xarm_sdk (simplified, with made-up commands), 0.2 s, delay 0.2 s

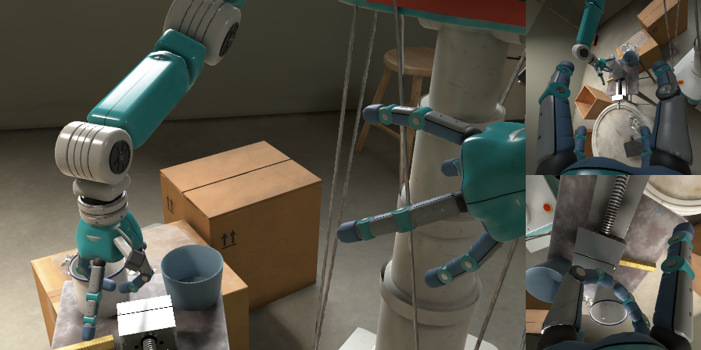R 452 -283 661, -1 0 -100, 44 -90 -1, 4, tips 0 -9 111, 92 0 112, 0 9 111, -92 0 112. L 438 100 943, -13 -84 -53, -99 16 0, 126, tips 0 73 123, 73 0 123, 0 -73 123, -73 0 123. Camera 847 253 1199, -70 -52 -49, -59 81 0
right.set_servo_cartesian([452.0, -282.7, 660.6, -179.5, 0.6, 25.8])
right.set_gripper_position(28)
right.move_thumb(0.0, -8.7, 111.2)
right.move_index(92.0, 0.0, 112.3)
right.move_middle(0.0, 8.9, 110.8)
right.move_ring(-92.3, 0.0, 112.0)
left.set_servo_cartesian([437.5, 99.7, 942.6, -179.9, -58.3, -99.3])
left.set_gripper_position(850)
left.move_thumb(0.0, 72.7, 123.1)
left.move_index(72.8, 0.0, 123.1)
left.move_middle(0.0, -72.8, 123.1)
left.move_ring(-72.8, 0.0, 123.1)

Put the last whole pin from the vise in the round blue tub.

right.set_servo_cartesian([451.6, -283.1, 655.3, -179.5, 0.6, 25.8])
right.set_gripper_position(25)
right.move_thumb(0.0, -9.5, 110.7)
right.move_index(96.6, 0.0, 108.0)
right.move_middle(0.0, 9.1, 110.9)
right.move_ring(-95.4, 0.0, 108.9)
left.set_servo_cartesian([437.3, 99.6, 942.7, -179.8, -58.3, -99.4])
